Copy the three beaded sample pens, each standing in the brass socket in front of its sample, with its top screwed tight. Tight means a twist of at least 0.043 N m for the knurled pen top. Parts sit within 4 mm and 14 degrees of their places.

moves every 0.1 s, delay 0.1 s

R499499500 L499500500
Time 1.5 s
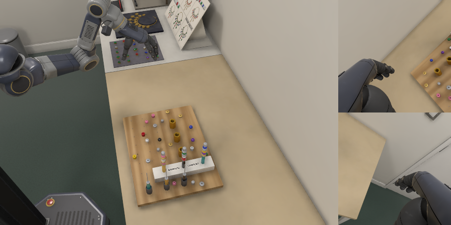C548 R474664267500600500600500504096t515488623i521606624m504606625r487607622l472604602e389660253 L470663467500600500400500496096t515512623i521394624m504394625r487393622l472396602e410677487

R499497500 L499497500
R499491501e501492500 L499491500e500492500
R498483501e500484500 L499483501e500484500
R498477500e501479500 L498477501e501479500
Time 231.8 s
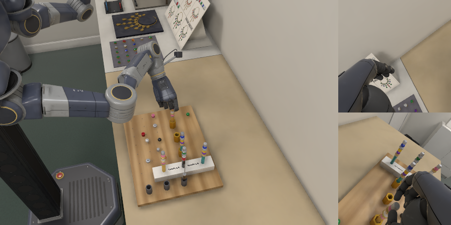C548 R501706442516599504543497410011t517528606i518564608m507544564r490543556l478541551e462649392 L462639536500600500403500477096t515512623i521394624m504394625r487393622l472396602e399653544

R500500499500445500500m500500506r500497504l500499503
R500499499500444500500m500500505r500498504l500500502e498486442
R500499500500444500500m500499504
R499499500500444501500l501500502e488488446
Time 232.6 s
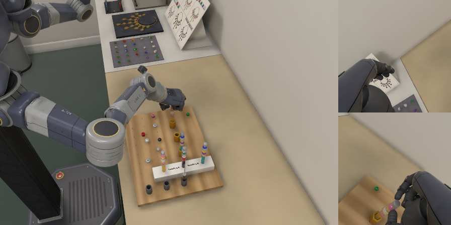C548 R501706442496599514588497547010t517529606i517565608m507543574r490539565l478540558e459635348 L462639536500600500403500477096t515512623i521394624m504394625r487393622l472396602e399653544

R501498501501472501500r500501501
R502498501501474500500l501499501
R501498501501474500500
R500499500500474500500e498533503
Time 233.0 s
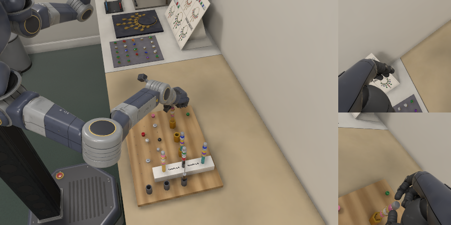C548 R501706442491599512565497576010t517529606i517565608m507543574r490540566l479539560e458634347 L462639536500600500403500477096t515512623i521394624m504394625r487393622l472396602e399653544

R500499501500470499500e497545510
R499499501500464499500e498548522
R498500500500461500500e504533534
R498501500500459500500
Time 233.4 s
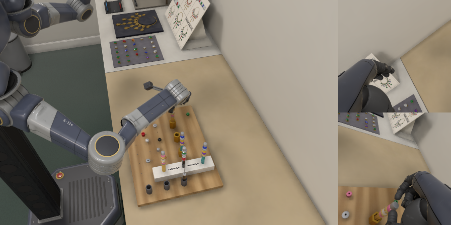C548 R501706442485599505514497599010t517529606i517565608m507543574r490540566l479539560e458654355 L462639536500600500403500477096t515512623i521394624m504394625r487393622l472396602e399653544

R498500501499457500500
R498499501499458500500
R498498501500464499500
R498499500500470499500
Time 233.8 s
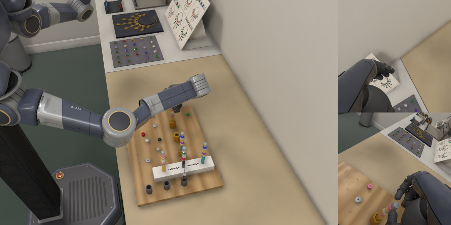C548 R501706443484599497460497592010t517529606i517565608m507543574r490540566l479539560e462652372 L462639536500600500403500477096t515512623i521394624m504394625r487393622l472396602e399653544

R498499498499480500500
R498498498
R499499498500499499500
R499499497
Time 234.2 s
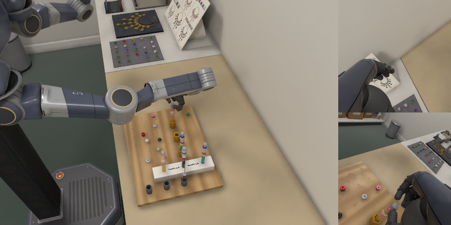C548 R501706443486599493440497580010t517529606i517565608m507543574r490540566l479539560e463647389 L462639536500600500403500477096t515512623i521394624m504394625r487393622l472396602e399653544

hold
Rt500502500i500498499
Rt500505500i501495499
Ri501495500
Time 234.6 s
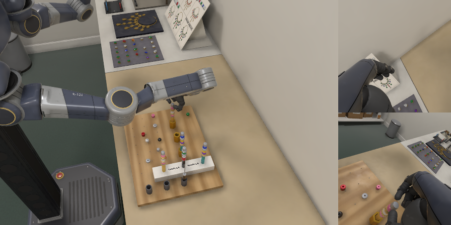C548 R501706443486599493440497580009t517529606i518564608m507543574r490540566l479539560e463647388 L462639536500600500403500477096t515512623i521394624m504394625r487393622l472396602e399653544

Ri500495500
Ri500495500
Ri500497500
Rt500499499i500499499l500500499
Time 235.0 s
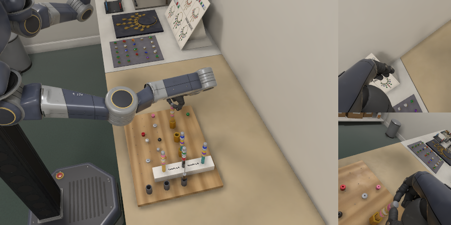C548 R501706443486599493440497580003t517533607i518559608m507543574r490540566l479539560e463647388 L462639536500600500403500477096t515512623i521394624m504394625r487393622l472396602e399653544

Rt501502498i501497498m500500498r500500497l500500498
Rt501504497i501495497m500500497l501500497
R499500499500508500500i501496498m500500497r500500497
R499500498500520500500t500506498i501494498m500500497r500500497l501501497e500509463
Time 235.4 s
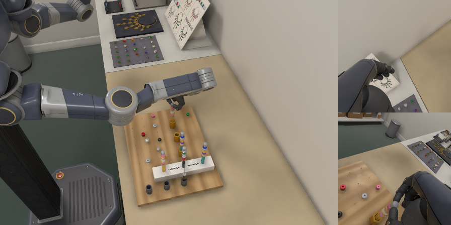C548 R501706443486599493441497581002t518534605i519558607m507543571r490540564l479539558e463647388 L462639536500600500403500477096t515512623i521394624m504394625r487393622l472396602e399653544

R499500497500529500500m500500497r500500497
R498499497501537500500m500500497r500500497l500500498
R498499497501542500500i501494497m500500497r500500497l500500498e487514446
R499500498501542500500
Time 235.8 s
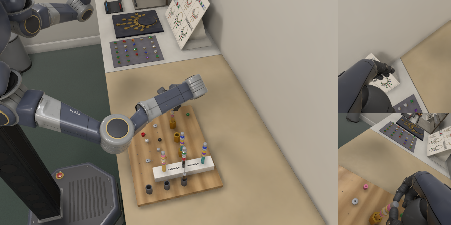C548 R501706443485599500486497599002t517534606i519558608m507543568r490540560l479539555e461653367 L462639536500600500403500477096t515512623i521394624m504394625r487393622l472396602e399653544

R499500499501541500500m500500497r500501497l500501498e487502462
R499500499501540500500
R498500498501537500500
R498500498501534500500m500501498r499501499l500501499e496494487
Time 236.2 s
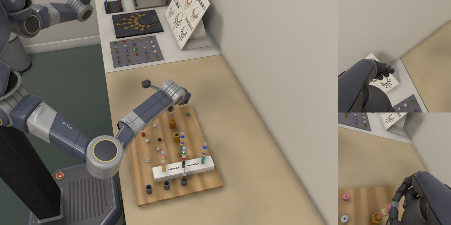C548 R501706443488599510546497589002t517534606i519558608m507543565r490541557l479540553e456654349 L462639536500600500403500477096t515512623i521394624m504394625r487393622l472396602e399653544

R498500499500532500500
R498500499500533501500
R498500499500535501500t501505498m500501499r500501499l500501499
R499500499500536500500
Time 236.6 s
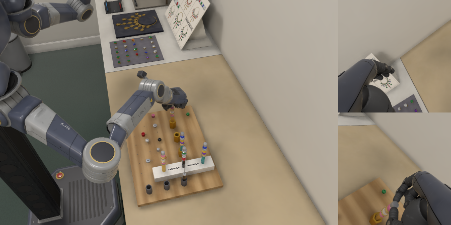C548 R501706442494599515583497555002t517534606i519558608m507544563r490541557l478541552e455651345 L462639536500600500403500477096t515512623i521394624m504394625r487393622l472396602e399653544

R499500499500540500500
R499500499500548500500e510513538
R499500500500554500500
R498500500500557500500e511508560
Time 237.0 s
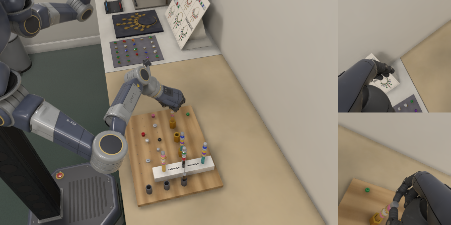C548 R501706442505599517600497492003t518534606i519558608m507545562r490542556l478542551e457657355 L462639536500600500403500477096t515512623i521394624m504394625r487393622l472396602e399653544

R498500499499557500500
R498499499499557500500
R497499499499556501500e498498563
R496500499499554501500e497487558
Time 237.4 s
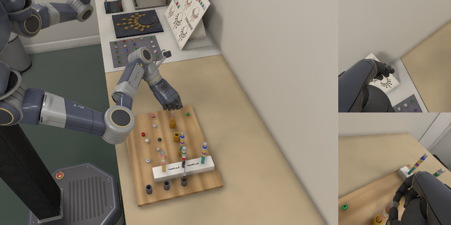C548 R502706442516598508558497419003t517534606i519558608m507545562r490542556l478542551e459661381 L462639536500600500403500477096t515512623i521394624m504394625r487393622l472396602e399653544

R496500500500550501500e499473552
R497500500500543501500e497468542
R498499499500534500500e494477536
R498499499501518500500
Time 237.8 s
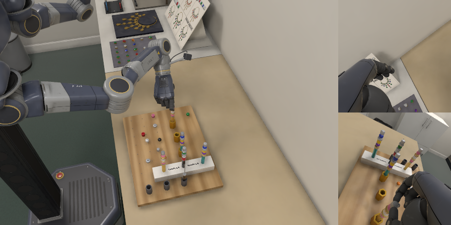C548 R501706442516599495491497400003t518534606i519558608m507545562r490542556l478542551e458651403 L462639536500600500403500477096t515512623i521394624m504394625r487393622l472396602e399653544

R499499498501505500500
R499499498
hold
hold
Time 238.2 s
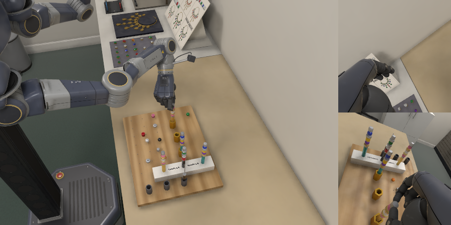C548 R501706442516599494481497402003t518534606i519558608m507545562r490542556l478542551e457648408 L462639536500600500403500477096t515512623i521394624m504394625r487393622l472396602e399653544

Rt500503499i500496499
R499499498500497500500t500501500i500499500
R499499498500485500500t500499500i500501500
R499500497500472500500t500497500i500503499
R500500496500461500500t500496500i500504499e512499462
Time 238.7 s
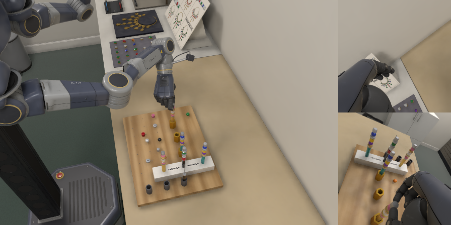C548 R501706442516599496491497400004t518533607i518559609m507545562r490542556l478542551e458649405 L462639536500600500403500477096t515512623i521394624m504394625r487393622l472396602e399653544

R500499497500453500500t500495500i500506500m500499502r500499502l500499501e512494455
R500499498499448500500t500497500i499504500m500499507r500499504l501498503
R500499498499446500500t500499500m500499508l501498506e505492446
R499500499500445501500m500499507r500499506l500499504
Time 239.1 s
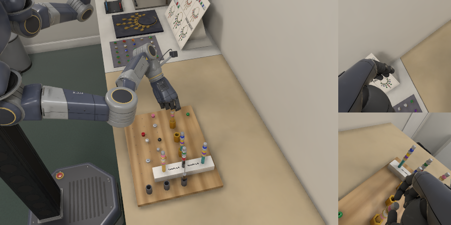C548 R502706442516599507557496418011t518528606i518565608m507544565r490541558l478541552e463648385 L462639536500600500403500477096t515512623i521394624m504394625r487393622l472396602e399653544

R499500499500444501500m499500505e496489441
R500499499500444500500m499500504r500500504l500500502e492486444
R501499500501445500500r500500502e488486448
R501499500501453500500r500500502
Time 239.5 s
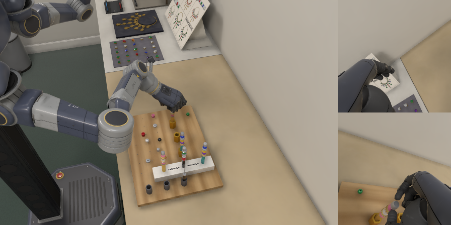C548 R501706442503599515600497501011t518528606i517565608m506543573r490540564l478540557e461641354 L462639536500600500403500477096t515512623i521394624m504394625r487393622l472396602e399653544

R500498500501463500500l500500502e494482480
R500499500501469500500
R502498500501471500500r500500501
R502498501501472500500l501499501
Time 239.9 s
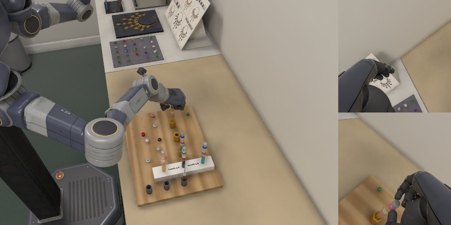C548 R501706442495599514586497550011t518528606i517565608m506543574r490540566l478540559e459636348 L462639536500600500403500477096t515512623i521394624m504394625r487393622l472396602e399653544

R502498500500474500500
R501499500500475500500
R499499501501474500500e497534503
R499499501501468500500e497546513
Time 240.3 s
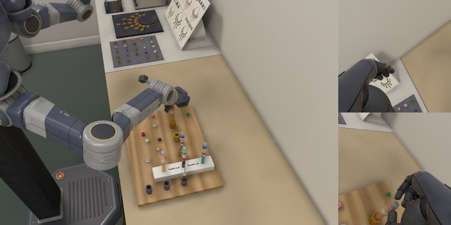C548 R502706442490599511559497580011t518528606i517565608m506543574r490540566l479539560e458638347 L462639536500600500403500477096t515512623i521394624m504394625r487393622l472396602e399653544

R499499501500462500500e500544527
R498500500499460499500
R498501501499459499500
R499500501499457500500
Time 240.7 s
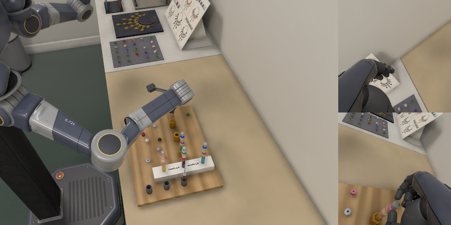C548 R501706443485599505509497599011t518528606i517565608m506543574r490540566l479539560e458654356 L462639536500600500403500477096t515512623i521394624m504394625r487393622l472396602e399653544

R498499501500459500500
R498498500500466500500
R498499499500472499500
R498499499500484499500
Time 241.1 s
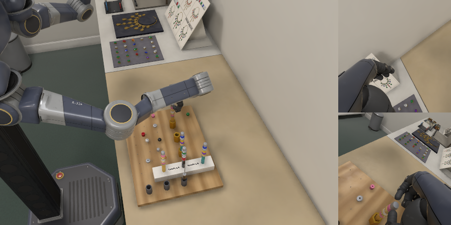C548 R501706443485599496452496588011t518528606i517565608m506543574r490540566l479539560e463649380 L462639536500600500403500477096t515512623i521394624m504394625r487393622l472396602e399653544

R498499498499495500500
hold
hold
hold
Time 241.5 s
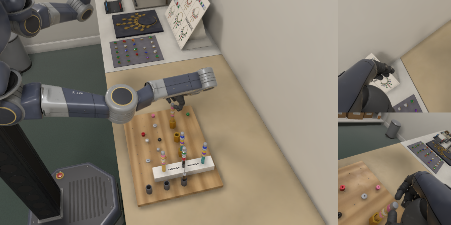C548 R501706443486599493439497580011t518528606i517565608m506543574r490540566l479539560e463647390 L462639536500600500403500477096t515512623i521394624m504394625r487393622l472396602e399653544

hold
R497499499
hold
hold
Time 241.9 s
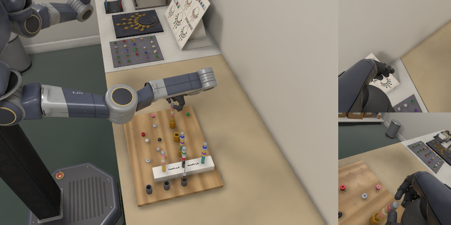C548 R501706443486599493440497580011t518528606i517565608m506543574r490540566l479539560e463647389 L462639536500600500403500477096t515512623i521394624m504394625r487393622l472396602e399653544

hold
R498499499t500505500i501495500
hold
Ri501495500
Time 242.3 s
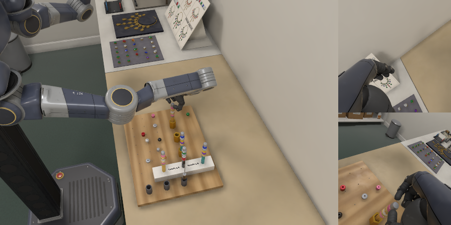C548 R501706443486599493440497580008t518530606i518563608m506543574r490540566l479539560e463647389 L462639536500600500403500477096t515512623i521394624m504394625r487393622l472396602e399653544

Rt500502500i500495500
Ri500495500
Rt500497500i500499500
Rt500500498i500498498m500500499r500500499l500500499
Rt501504497i501497497m500500497r500500497l500500497
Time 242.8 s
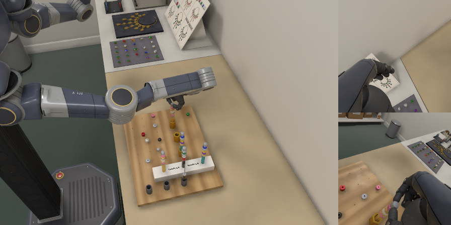C548 R501706443486599493440497580004t518532607i518559609m506544574r490540566l479539560e463647389 L462639536500600500403500477096t515512623i521394624m504394625r487393622l472396602e399653544

Ri501495497l501500497
Rm500500497r500500497
R498500498500507499500t500505499i501494498m500500497r500500497l501501497
R498500498500519499500m500500497r500500497
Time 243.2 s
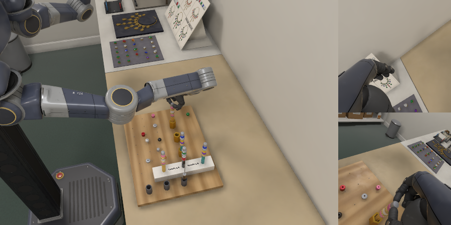C548 R501706444486599493441497581002t518534605i519558607m506544571r490540563l479539557e463648386 L462639536500600500403500477096t515512623i521394624m504394625r487393622l472396602e399653544

R499499497500528500500m500500497r500500497e497513452
R499500496501536500500t500505498i501494497m500500497r500500497l500500498
R499500497501541500500e487513445
R499500498501542500500m500500497r500501497l500500498
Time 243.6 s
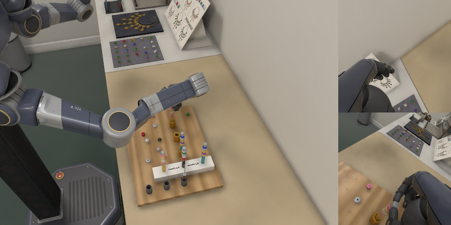C548 R501706443485599498476498597002t518534606i519558608m506544567r490540560l479540554e461653368 L462639536500600500403500477096t515512623i521394624m504394625r487393622l472396602e399653544

R499500498501542500500
R499500498501541500500
R499500499501537500500m500501498r499501499l500501499e493491477
R498500499501534500500e496492486
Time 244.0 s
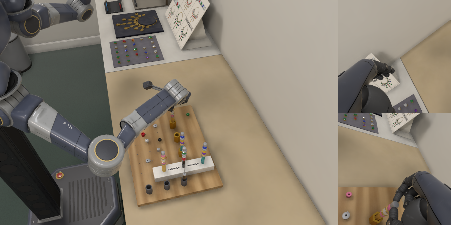C548 R501706443487599509539497592002t517534606i519558608m506544564r491541557l479540552e455655350 L462639536500600500403500477096t515512623i521394624m504394625r487393622l472396602e399653544

R498500498500534500500
R498500498500534500500r500501499l500501499
R498500499500535500500
R499500499500536500500
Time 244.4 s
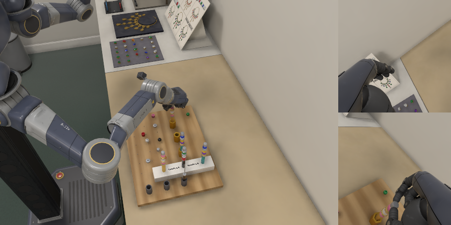C548 R501706442494599514579496561003t517534606i519558608m506545563r490541557l478541551e454652345 L462639536500600500403500477096t515512623i521394624m504394625r487393622l472396602e399653544

R499500499500540500500
R499500499500548500500e511511538
R498500499500554500500
R498500500500557500500e511509560
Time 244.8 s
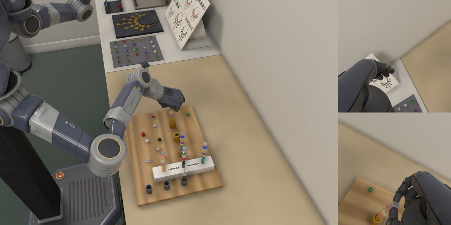C548 R501706442505599516600496492003t517534606i519558608m506545563r490542556l478542551e458659361 L462639536500600500403500477096t515512623i521394624m504394625r487393622l472396602e399653544

R498500500500557501500
R498500500499557501500e502502565
R497499499499556501500
R496500500499554501500e496488558
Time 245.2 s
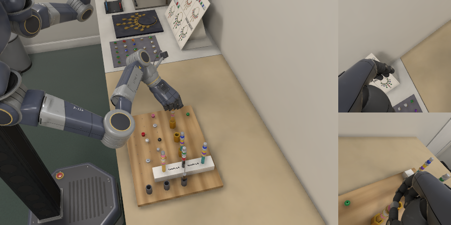C548 R502706442516598508558497419003t517534606i519558608m506545563r490542556l478542551e458661388 L462639536500600500403500477096t515512623i521394624m504394625r487393622l472396602e399653544

R496501500500550501500e500470551
R497499500500543500500e499465543
R498499499500534500500
R499499499501518500500
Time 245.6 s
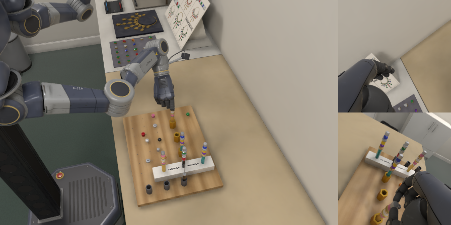C548 R501706442517598495491497400003t517534606i519558608m506545563r490542556l478542551e457649407 L462639536500600500403500477096t515512623i521394624m504394625r487393622l472396602e399653544

hold
hold
R499499498500500500500e500496503
hold
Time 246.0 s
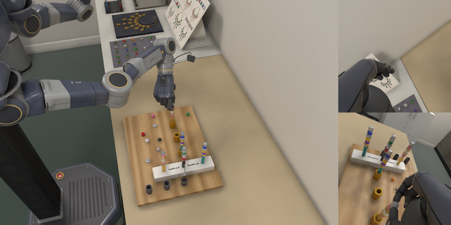C548 R501706442516599494481497402003t517534606i519558608m506545563r490542556l478542551e457649408 L462639536500600500403500477096t515512623i521394624m504394625r487393622l472396602e399653544

hold
Rt502504498i501494497r500501500
Rt501502499i501497499
R499499498500497500500t499500500i500501500r500499500
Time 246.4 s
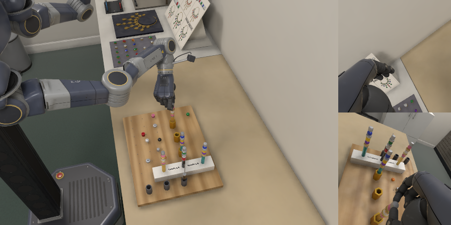C548 R501706442516599494481497402003t517534606i519558608m506545563r490542556l478542551e457648408 L462639536500600500403500477096t515512623i521394624m504394625r487393622l472396602e399653544

R499500498500485500500t499498500r500499500
R499500497500472500500t499496501i499503500
R499499497500461500500t500495501i499504500e511501461
R500499497500453500500t500496500i499506500m500499503r500499502l500499502
